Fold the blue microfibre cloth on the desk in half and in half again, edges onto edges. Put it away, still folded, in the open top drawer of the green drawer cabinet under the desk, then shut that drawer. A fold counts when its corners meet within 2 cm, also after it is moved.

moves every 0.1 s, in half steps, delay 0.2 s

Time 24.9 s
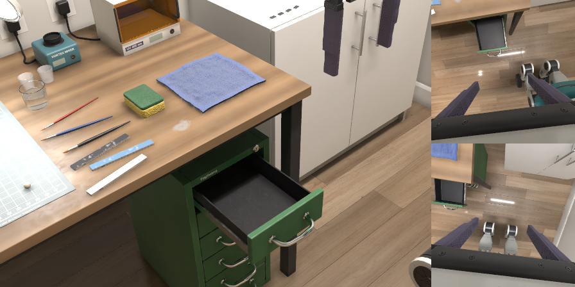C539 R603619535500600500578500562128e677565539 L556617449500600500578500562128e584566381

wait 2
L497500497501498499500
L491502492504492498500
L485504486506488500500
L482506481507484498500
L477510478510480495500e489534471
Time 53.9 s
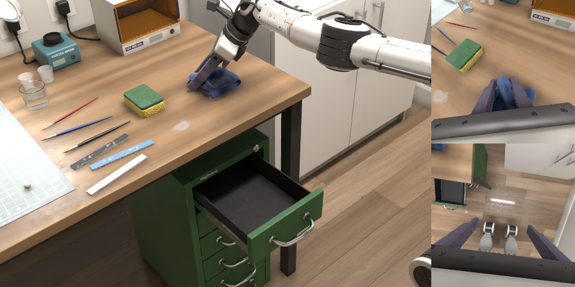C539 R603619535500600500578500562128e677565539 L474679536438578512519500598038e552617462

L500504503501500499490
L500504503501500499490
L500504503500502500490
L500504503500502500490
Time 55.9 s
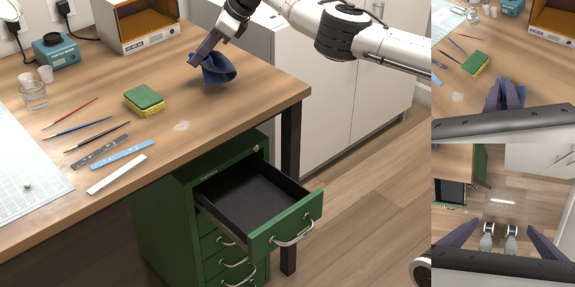C539 R603619535500600500578500562128e677565538 L476660533438577512519500598013e550607457

hold
hold
hold
hold
hold
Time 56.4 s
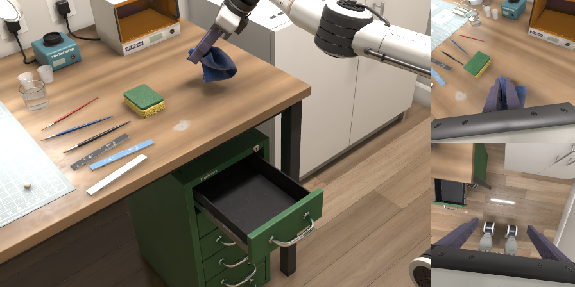C539 R603619535500600500578500562128e677565538 L476659533438578512519500598013e550607457

hold
L499500499
hold
L500500497500502500500
L512500481500506500500
L524500457500512500500
L539502432501518499500
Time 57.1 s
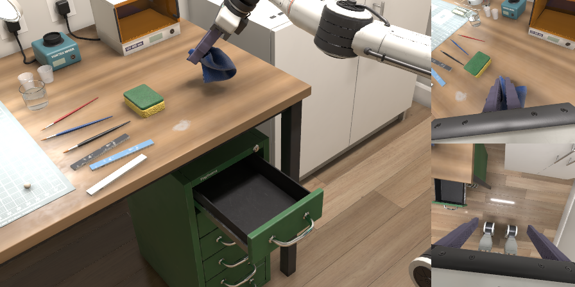C539 R603619535500600500578500562128e677565538 L477660532438578513521500598013e549606453

L551502416501522499500
L558502406499524499500e486496358
L561504401499526499500
L562504399499526499500
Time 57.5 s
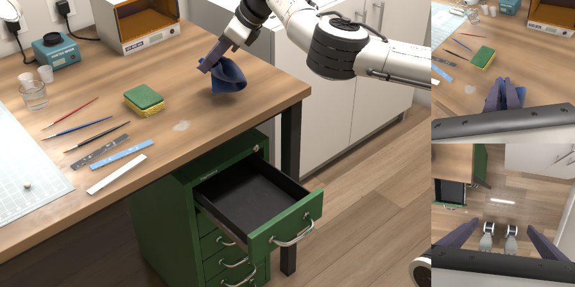C539 R603619535500600500578500562128e677565539 L487660514440577523536499593012e543605425

L561504398497526497500
L559510402497526497500
L555520409499526499500
L545542427499524499500
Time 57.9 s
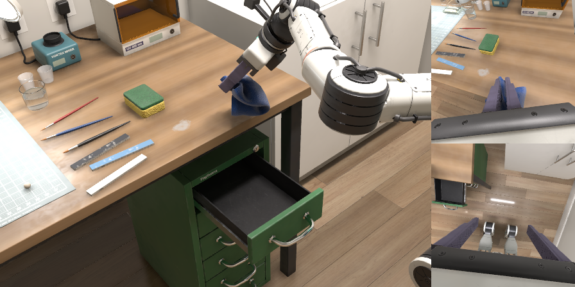C539 R603619535500600500578500562128e677565539 L499660495445577533551500586012e548612395

L534568444499520499500
L522588463499514499500
L512600478500510500500
L504606493
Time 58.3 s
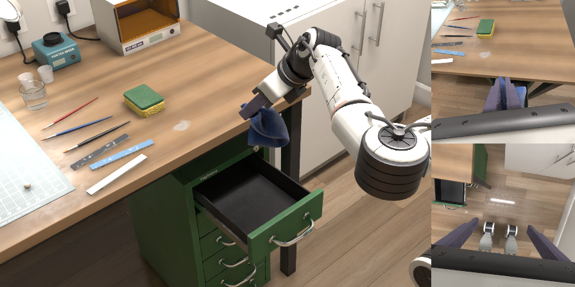C539 R603619535500600500578500562128e677565539 L508672480451577540564500577012e556621378

L497606506
L492604517
L487600523
L487594523
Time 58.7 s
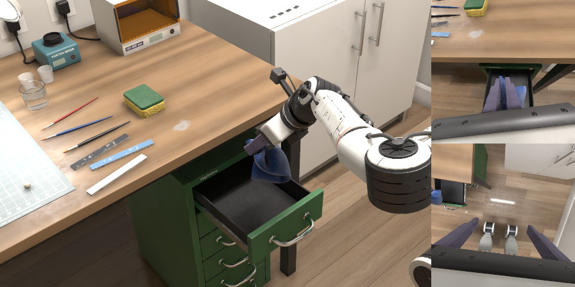C539 R603619535500600500578500562128e677565539 L509695479453578542566500575012e554622382

L489588517
L493584510e479512546
L497580503e482512546
L497572503e487522540
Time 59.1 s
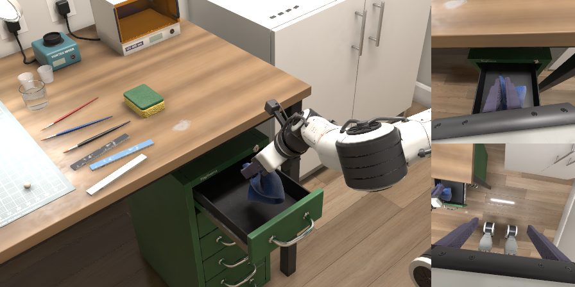C539 R603619535500600500578500562128e677565539 L506716484453578542566500575012e548624394

L496566504e491528533
L493556507e491524536
L489544512e492520534
L486532512
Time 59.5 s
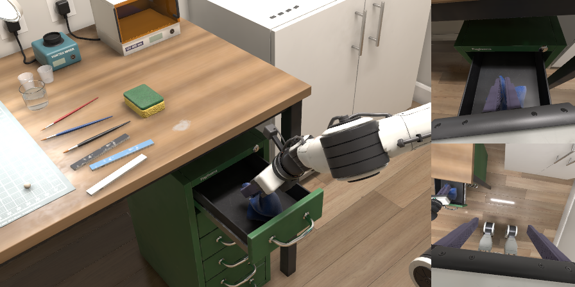C539 R603619535500600500578500562128e677565539 L505732485453577542566499575012e545629402

L488522510500502500540
L492512506500502500540
L497504503500502500540
L500500500500500500540
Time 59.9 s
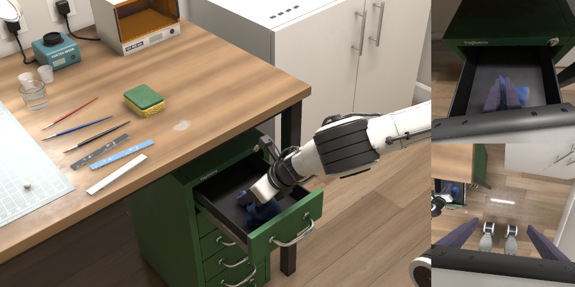C539 R603619535500600500578500562128e677565539 L502738487453577542566499575014e544632407

L500500500500500500540
L500500500500500500540
L500498500500500500540
L500498500500500500536
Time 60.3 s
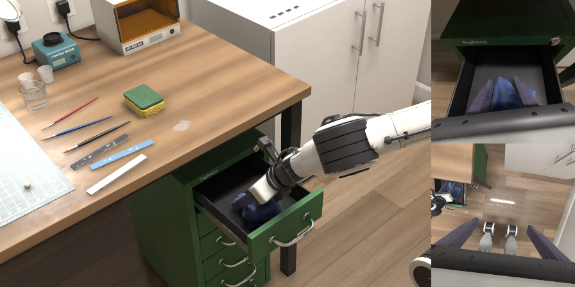C539 R603619535500600500578500562128e677565539 L502738487453577542566499575058e544632407

L500500500
hold
hold
hold
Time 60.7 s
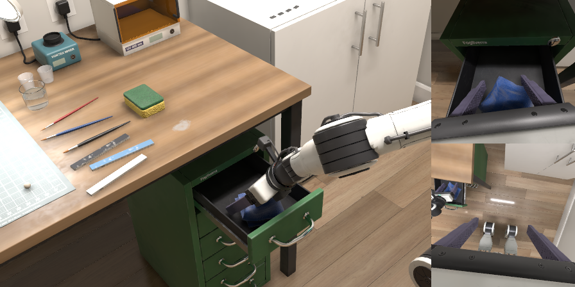C539 R603619535500600500578500562128e677565539 L502738487453577542566499575102e544632407

hold
L500490500
L500472500
L501454496
L505442491
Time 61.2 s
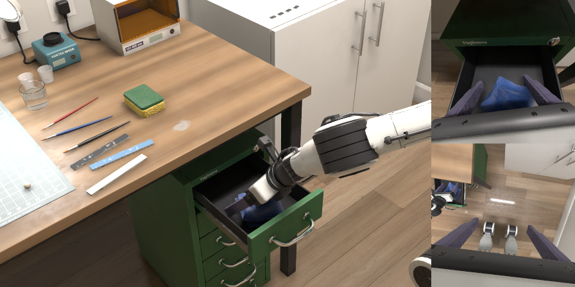C539 R603619535500600500578500562128e677565539 L502737487453577542566499575105e544631406

L515434481501500501500
L527432468503502503500
L538440454504504504500
L548454441504504504460
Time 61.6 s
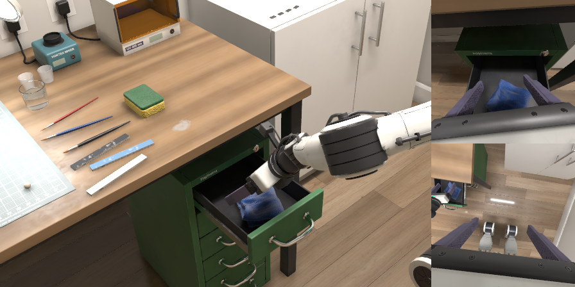C539 R603619535500600500578500562128e677565539 L505723484452577543566499575105e548625394

L556468435506504505460
L562484432506504505460
L564492429506504505500
L566496427506504505460
